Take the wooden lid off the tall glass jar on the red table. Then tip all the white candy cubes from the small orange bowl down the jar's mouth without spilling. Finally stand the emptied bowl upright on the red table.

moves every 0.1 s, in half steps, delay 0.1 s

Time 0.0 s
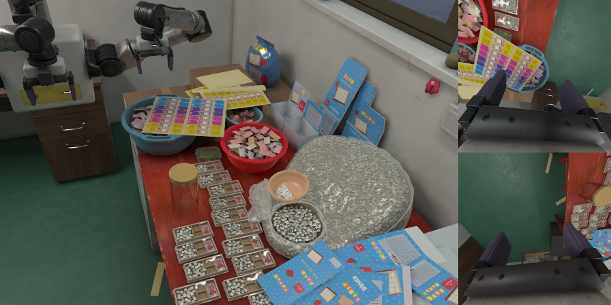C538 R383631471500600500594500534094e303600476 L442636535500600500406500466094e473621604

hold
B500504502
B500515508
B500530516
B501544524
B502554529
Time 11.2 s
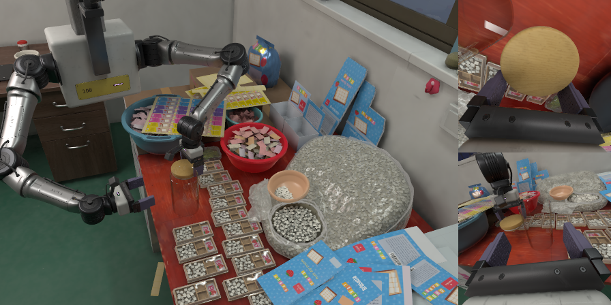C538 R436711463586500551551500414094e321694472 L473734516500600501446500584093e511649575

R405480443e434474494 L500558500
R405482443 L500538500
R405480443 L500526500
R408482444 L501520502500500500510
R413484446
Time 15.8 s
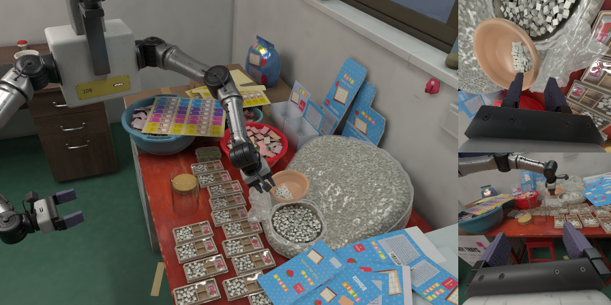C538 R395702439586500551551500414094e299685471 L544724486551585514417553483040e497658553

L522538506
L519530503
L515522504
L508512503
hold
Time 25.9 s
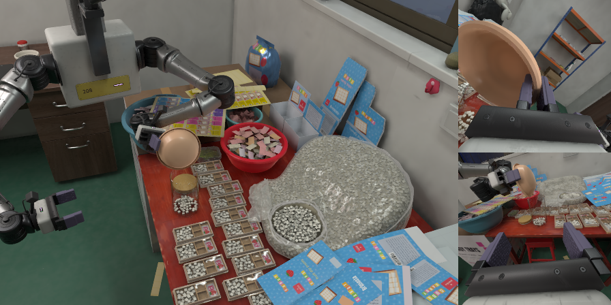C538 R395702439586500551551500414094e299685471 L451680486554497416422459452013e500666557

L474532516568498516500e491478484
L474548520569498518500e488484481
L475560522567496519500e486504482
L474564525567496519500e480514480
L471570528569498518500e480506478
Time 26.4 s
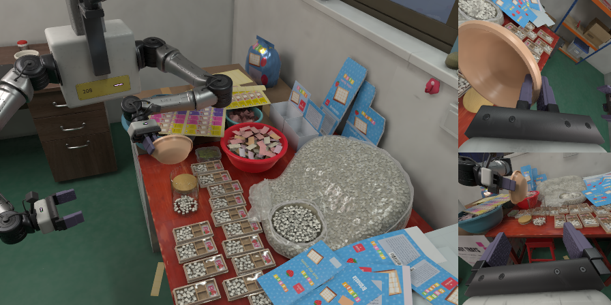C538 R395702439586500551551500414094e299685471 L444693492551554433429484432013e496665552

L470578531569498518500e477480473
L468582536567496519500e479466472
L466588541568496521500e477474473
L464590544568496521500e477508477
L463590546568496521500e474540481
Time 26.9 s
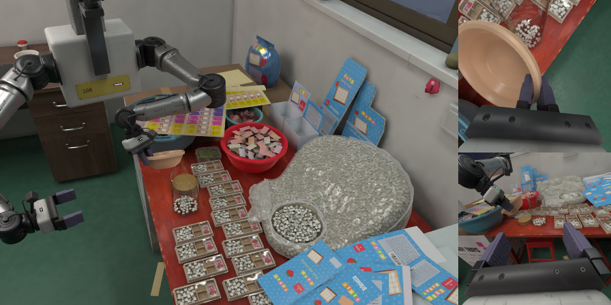C538 R395702439586500551551500414094e299685471 L435715501539590482431516430013e489662545

L464590548563496520500
L466586547555498517500
L473578549538498512500
L481566547518498505500
L488550533505500502500
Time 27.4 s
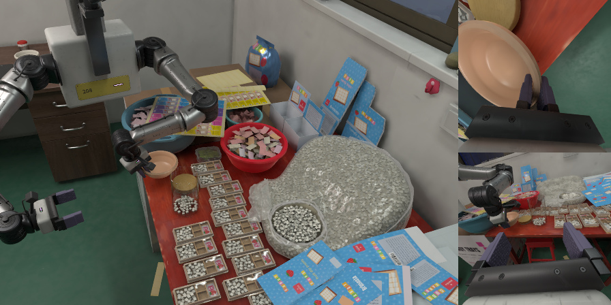C538 R395702439586500551551500414094e299685471 L427737514527594522429534439013e484678544

L495534518
L498524505
L500518500500500500520
L500510500
hold
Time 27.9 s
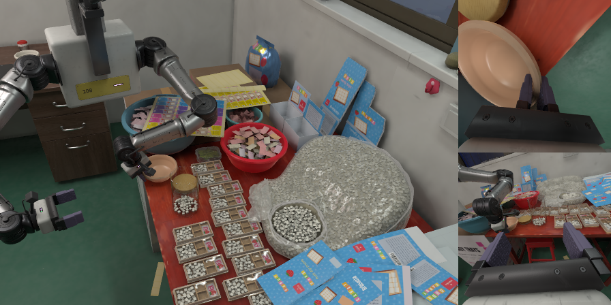C538 R395702439586500551551500414094e299685471 L426743516526594522429535439018e483682545

hold
hold
hold
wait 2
L498490496
L495478493
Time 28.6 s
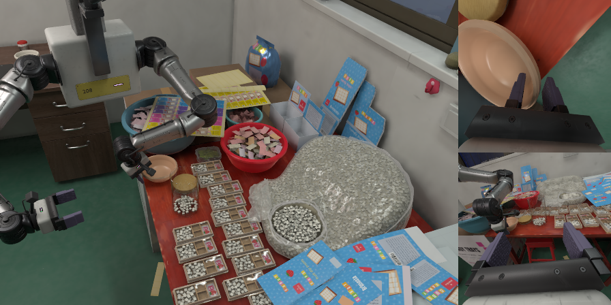C538 R395702439586500551551500414094e299685471 L426743516527594522429535439033e483681545

L490462491
L484448489e492452477
L487436490e493428473
L492426491e498430481
L492414492e497422484
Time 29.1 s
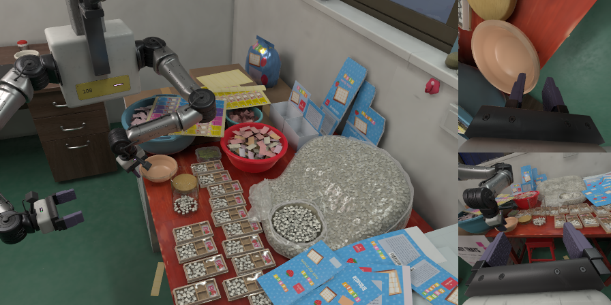C538 R395702439586500551551500414094e299685471 L423730514527594522429535439033e482668540

L493406494500500500540e496418486
L494408496500500500540e499420492
L497422497502500499540e493422494
L497444497502500499540e497440499
L498466496500500500540e501468502
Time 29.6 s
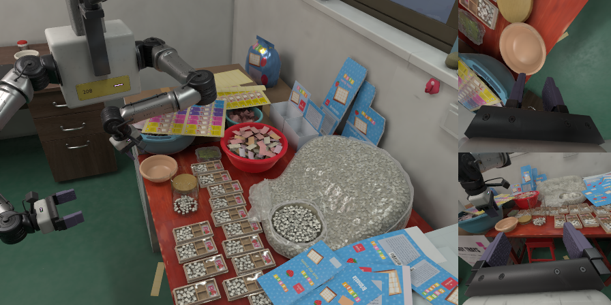C538 R395702439586500551551500414094e299685471 L422707513527594522429535439036e481648538

L498486501500500500540e503490503
L500494500500500500540
L500500500500500500536
hold
hold
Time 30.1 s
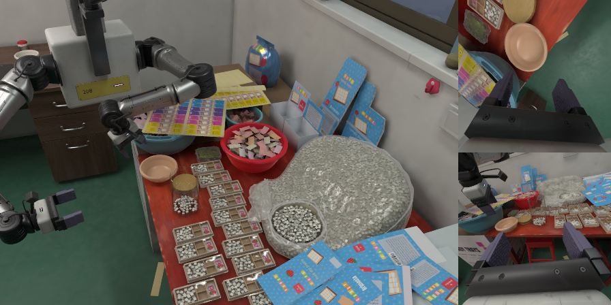C538 R395702439586500551551500414094e299685471 L422704513527594522429535439081e481647538

hold
hold
hold
hold
hold
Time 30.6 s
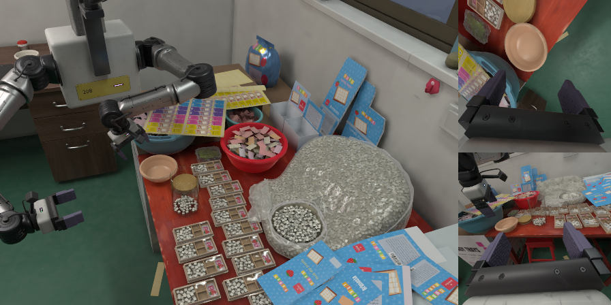C538 R395702439586500551551500414094e299685471 L422705513527594522429535439094e481647538

hold
hold
hold
hold
hold
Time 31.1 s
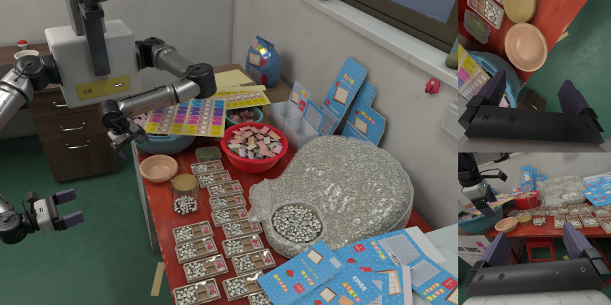C538 R395702439586500551551500414094e299685471 L422705513527594522429535439094e481647538

done
